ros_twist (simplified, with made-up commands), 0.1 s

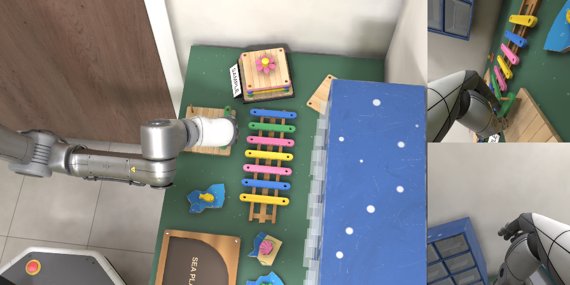R 580 -92 397, 53 58 -63, 81 -56 17, 104, tips 9 -10 133, 25 112 135, 7 113 135, -11 113 131. L 523 454 37, 6 63 -78, -100 3 -5, 3, tips 16 -37 134, 17 -64 135, 7 -48 67, -11 -47 60. Base. Camera 649 -185 1348, -10 41 -90, 99 9 -7

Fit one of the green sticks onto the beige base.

right_twist: {linear: {x: 0.000, y: 0.000, z: 0.000}, angular: {x: 0.00, y: 0.00, z: 0.00}}
right_gripper: {position: 0.104}
right_thumb: {thumb_x: 0.000, thumb_y: 0.000, thumb_z: 0.000}
right_index: {index_x: 0.000, index_y: 0.000, index_z: 0.000}
right_middle: {middle_x: 0.000, middle_y: 0.000, middle_z: 0.000}
right_ring: {ring_x: 0.000, ring_y: 0.000, ring_z: 0.000}
left_twist: {linear: {x: -0.002, y: -0.003, z: -0.032}, angular: {x: 0.00, y: 0.00, z: 0.00}}
left_gripper: {position: 0.000}
left_thumb: {thumb_x: 0.000, thumb_y: 0.000, thumb_z: 0.000}
left_index: {index_x: 0.000, index_y: 0.000, index_z: 0.000}
left_middle: {middle_x: 0.000, middle_y: 0.000, middle_z: 0.000}
left_ring: {ring_x: 0.000, ring_y: 0.000, ring_z: 0.000}
cmd_vel: {linear: {x: 0.000, y: 0.000}, angular: {z: 0.00}}
